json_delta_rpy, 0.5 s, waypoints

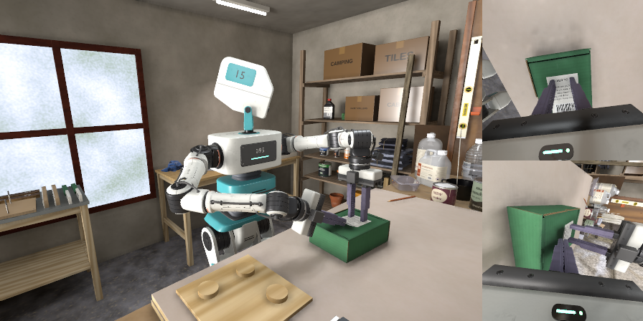R 575 -16 124, 18 90 -40, 2 41 91, 0. L 579 72 121, 4 0 -100, 100 -5 4, 35. Base. Camera 1022 -702 502, -80 55 -22, 57 82 -3

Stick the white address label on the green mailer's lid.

{"right": {"position": {"x": 0.4, "y": 1.3, "z": 1.0}, "rotation": {"roll": 0.0, "pitch": 0.1, "yaw": 0.0}}, "left": {"position": {"x": -1.0, "y": -21.8, "z": 4.8}, "rotation": {"roll": 0.0, "pitch": 0.1, "yaw": 0.0}}}
